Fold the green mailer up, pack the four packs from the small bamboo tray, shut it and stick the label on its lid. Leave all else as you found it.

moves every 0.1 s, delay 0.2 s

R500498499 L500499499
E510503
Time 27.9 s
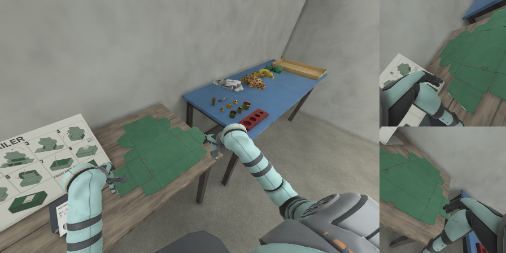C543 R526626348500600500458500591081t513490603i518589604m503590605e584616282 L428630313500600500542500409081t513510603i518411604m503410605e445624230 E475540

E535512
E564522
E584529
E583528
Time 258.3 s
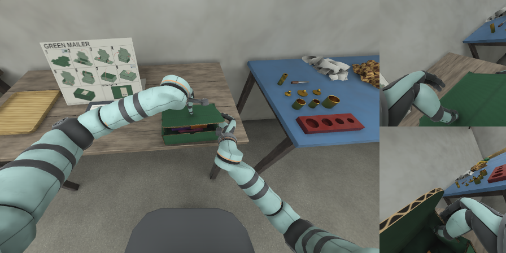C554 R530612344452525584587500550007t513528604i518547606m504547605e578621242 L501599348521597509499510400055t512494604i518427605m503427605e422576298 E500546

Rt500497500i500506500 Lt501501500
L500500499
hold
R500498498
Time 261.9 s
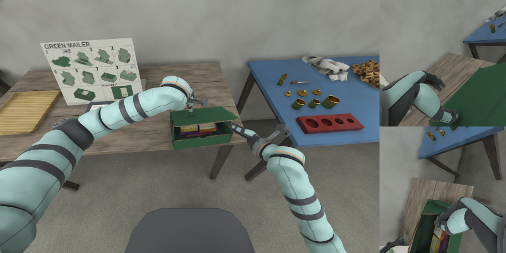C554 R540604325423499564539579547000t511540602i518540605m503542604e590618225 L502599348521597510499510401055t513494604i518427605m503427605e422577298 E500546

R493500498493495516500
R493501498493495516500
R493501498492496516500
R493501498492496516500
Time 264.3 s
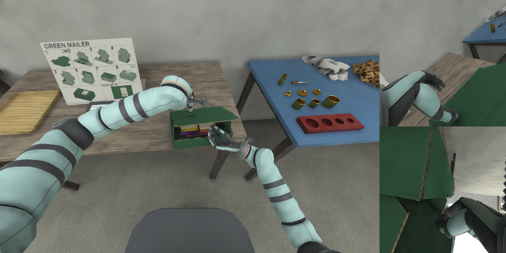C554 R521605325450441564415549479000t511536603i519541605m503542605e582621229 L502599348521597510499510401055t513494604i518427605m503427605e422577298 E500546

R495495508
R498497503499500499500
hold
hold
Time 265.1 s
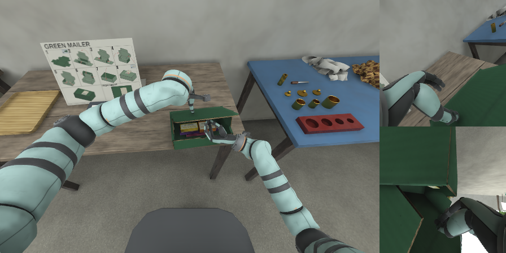C554 R518604331448447567417551476000t511536603i519541605m503542605e584620237 L503596349521598505502504400059t512497604i518426605m503426605e424575299 E500546

R495486511506501505500 L512473496487495499500
R496486511508500506500 L512477490485495499500
R496487510509500506500 L513480485484495499500
R497490509508500506500 L512483484485495499500
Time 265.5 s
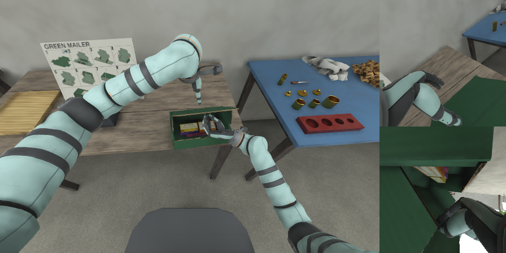C554 R516599335452439563414548480000t511536603i519541605m503542605e580620240 L508584348523596486509484402070t512502605i518420605m503420605e432564304 E500546

R498493505505500504500 L508490489491497499500
L502496495
Rt501508497i499495498m500497498
Rt504523488i498485492m501492495 L499499499500500500500
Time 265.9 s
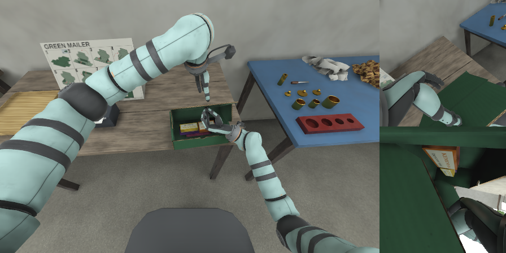C554 R516595338456430557411543484000t511536603i519541605m503542605e574621244 L512579342525592471514467407070t512502605i518420605m503420605e438555306 E500546

Rt507535477i496477485m501487492
Rt507534476i497477484 L500499498
Rt508532478 L500503492
Ri498482487 L500509486
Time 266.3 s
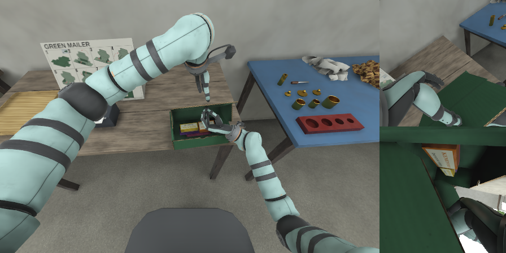C554 R516595338456430557411543485000t510541601i517535603m504543605e574621244 L513579342525592471514467407070t512502605i518420605m503420605e439555307 E500546

Rt507529480i499486491m500487492 L501511485
Rt505523486i500490495m500489494 L501512487501500500500
Rt503516491i501494498m499492496 L501512489505500501500
R500497500t502509496i502499500m499494498 L501510491509500501500
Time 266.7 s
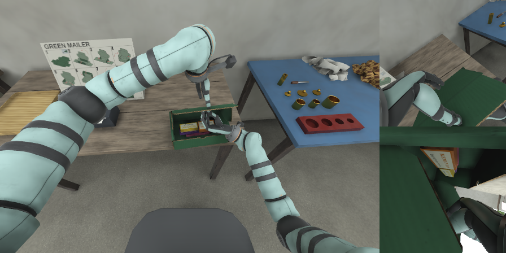C554 R516596338456430557411543485000t510543601i517532601m504544605e574621244 L513583337525592471514467407069t514502605i518420605m503420605e437557306 E500546

Rt501500500i503503501m498496499 L501506493507500501500
Rt501496502i504506502m501497500 Lt498499500
Rt500497502
Rm500499500 L499500499t499499500
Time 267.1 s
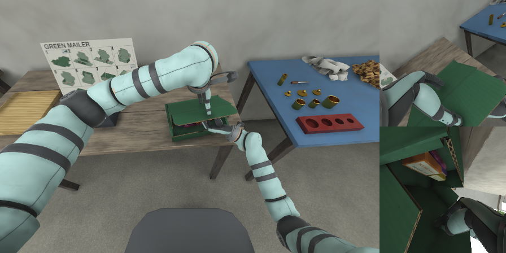C554 R516596338456430557411543485000t509541601i519535603m502545606e574621244 L514587335524595480515476404070t513503604i518420605m503420605e436560306 E500546

hold
Rt500498501i501504501
Rm500498500
hold
R499498501499500500500 L499500500t498498500
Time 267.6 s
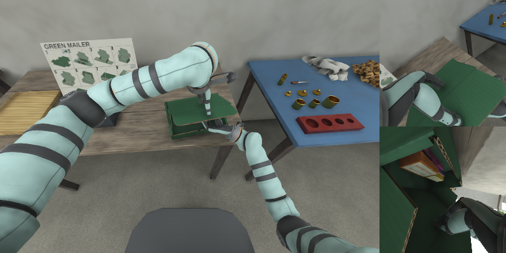C554 R516596338456430557411543485000t509540603i519537604m502545606e574621244 L513587335524595479515475404071t513503604i518420605m503420605e436560305 E500546

R498499503499499499500t500498501 L498500503500500500500
R497500505498499498500i502504501 L497501506499499499500
R497501508497499497500t500498501 L497503508498498499500
R497502510496498497500t500498501 L496504511497498500500
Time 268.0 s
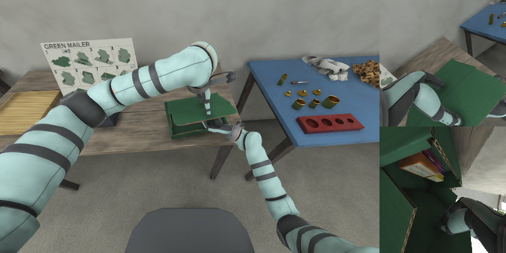C554 R515596339455431557412544484000t509540603i519537604m502545607e574621245 L513587336524595479515475404070t513502604i518420605m503420605e436561306 E500546

R496503511495497496500i501504501 L495505512497497500500t499498500
R496504511495497496500t500497501 L495505512497497499500
R496505510495497496500 L495506512497497499500
R495505509495497496500 L495506511498497499500
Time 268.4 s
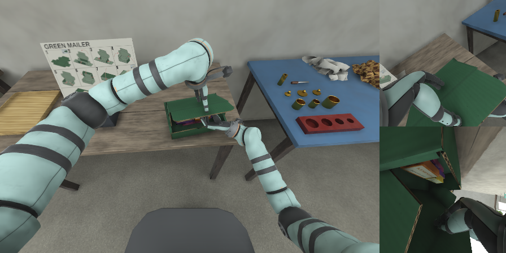C554 R514598343450437559414547478000t509539603i520538604m502544607e576619251 L512589340526593475518470406070t512502604i518420605m503420605e436561305 E500546

R496504508496497496500 L496505510498497499500t501499501
R497502506497498497500 L497504507498498500500
R498502504497499498500 L498503505499499500500
L498499504t502500500e504504500
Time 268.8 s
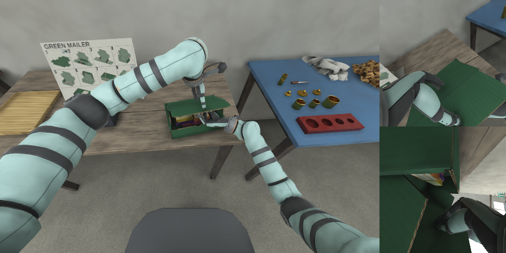C554 R512601348444444561418550471000t509539604i519538604m502544607e579616257 L510592346528592471521465409069t511501604i518420605m503420605e437562305 E500546

R499499500t501499500i500503501 L498495503500499500500
Rm501498499 L499495501
Rt502502499i499501500m501497498
Rt503509497i499496498m501494497
